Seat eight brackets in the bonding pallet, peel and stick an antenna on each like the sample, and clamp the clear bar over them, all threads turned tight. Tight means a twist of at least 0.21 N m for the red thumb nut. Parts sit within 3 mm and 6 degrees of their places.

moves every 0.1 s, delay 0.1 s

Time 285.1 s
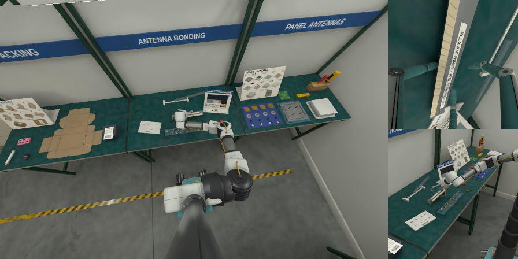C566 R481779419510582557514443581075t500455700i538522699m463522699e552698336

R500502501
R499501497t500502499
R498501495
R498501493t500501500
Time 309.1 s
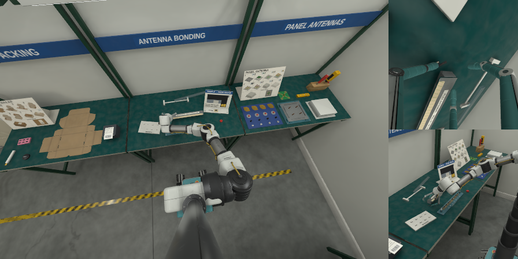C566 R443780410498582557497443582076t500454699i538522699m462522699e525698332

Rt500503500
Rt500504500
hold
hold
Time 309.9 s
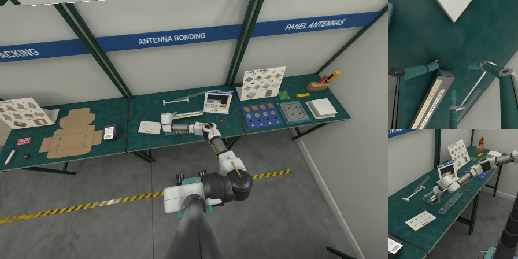C566 R443779412492583555486444582074t500456700i538522699m462522699e529697334

R496502508500473500500
R496502505500482500500
R497503501
R497503499
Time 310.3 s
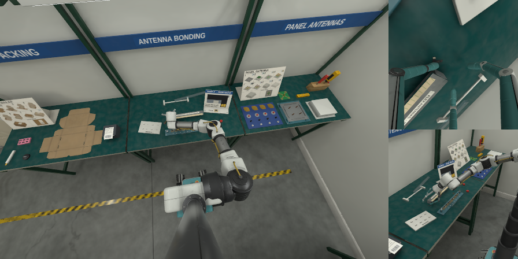C566 R440780414477583550464445575074t500456700i538522699m462522699e535694336

R497502497
R496501495
R495501493
R494500493
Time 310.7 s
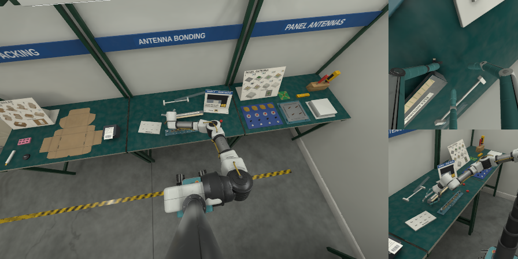C566 R439781414476583550463445575073t500458699i538522699m462522699e535695336

R494500493t500498500
R494500493t500497500
Rt500496500
hold
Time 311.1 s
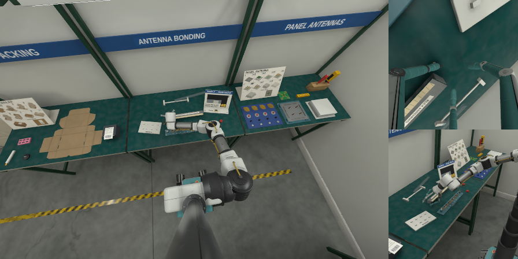C566 R438781412476583550463445575073t500458699i538522699m462522699e534695336

hold
Rt500496501
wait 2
R498497498
R499495498500501500500t500495500
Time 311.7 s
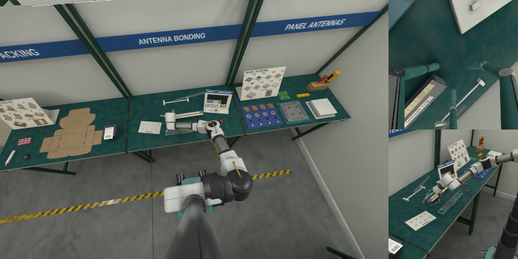C566 R438781411476583550463445575073t500457699i538522699m462522699e534695336

R502493498500508500500
R506494497499516500500t500496500
R508495496499523499500t500501500
R510497496499527499500t500503500
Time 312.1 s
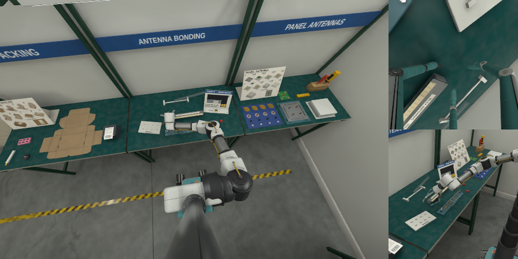C566 R439779411481584551470445578077t500452700i538522699m462522699e533695336

R511497496500529499500e476504493
R511498496502530500500t500502500e475504492
R511498496503530500500
R510499496504528500500
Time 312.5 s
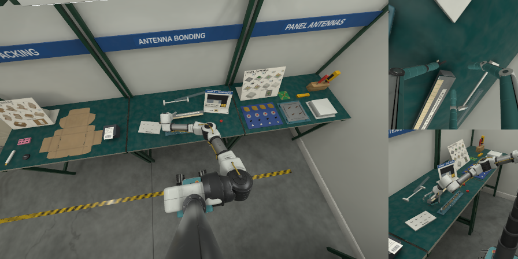C566 R444779410497584554495446584075t500456700i538522699m462522699e527697333

R508499497504521500500
hold
hold
hold
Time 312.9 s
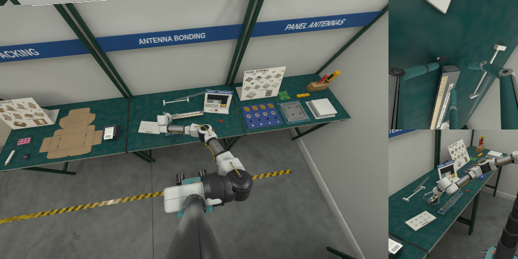C566 R447779410509582557513443581074t500456700i538522699m462522699e521698331

hold
hold
R499500500500507499500
R500502501500512499500
R499504501500512500500
